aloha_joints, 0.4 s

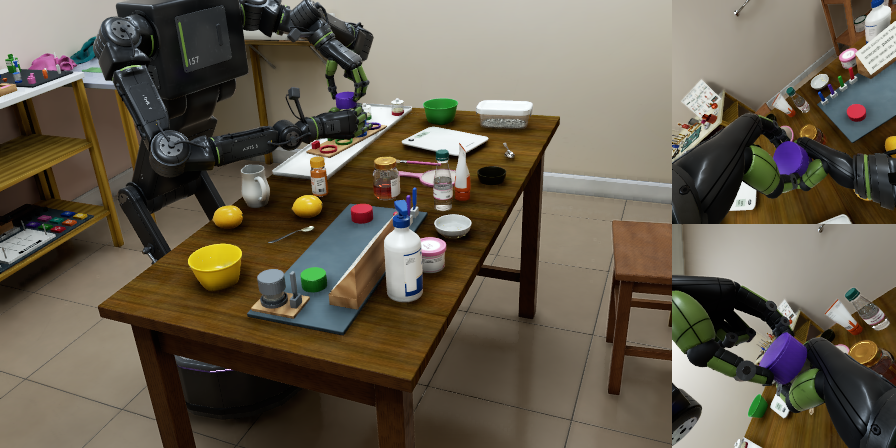R joints 41 13 -74 88 44 1 89, 425 211 960, -26 97 0, 97 26 0, 0, tips 16 43 119, 21 50 123, 5 47 121, -12 50 122, -27 89 109. L joints 60 38 -54 128 40 -115 77, 439 159 1011, -1 0 -100, -97 -25 1, 45, tips 15 -15 124, 23 -75 125, 6 -75 125, -10 -43 56, -22 -42 51. Torso joints 438. Base. Camera 1586 -1137 1514, -61 65 -45, 75 65 -9
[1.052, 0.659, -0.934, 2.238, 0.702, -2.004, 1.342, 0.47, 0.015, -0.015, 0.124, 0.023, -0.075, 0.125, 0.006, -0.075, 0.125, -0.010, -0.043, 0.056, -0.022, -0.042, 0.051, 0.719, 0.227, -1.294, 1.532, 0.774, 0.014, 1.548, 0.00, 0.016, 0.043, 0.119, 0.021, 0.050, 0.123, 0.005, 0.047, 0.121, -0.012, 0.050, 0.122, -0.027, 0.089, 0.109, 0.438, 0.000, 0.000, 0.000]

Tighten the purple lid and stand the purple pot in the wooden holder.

[1.077, 0.719, -0.961, 2.247, 0.757, -1.897, 1.278, 0.31, 0.020, -0.060, 0.108, 0.021, -0.050, 0.118, 0.005, -0.053, 0.117, -0.010, -0.043, 0.055, -0.021, -0.042, 0.051, 0.720, 0.226, -1.295, 1.531, 0.775, 0.015, 1.548, 0.00, 0.020, 0.072, 0.103, 0.018, 0.022, 0.106, 0.006, 0.037, 0.117, -0.012, 0.047, 0.122, -0.028, 0.087, 0.110, 0.439, 0.000, 0.000, 0.000]
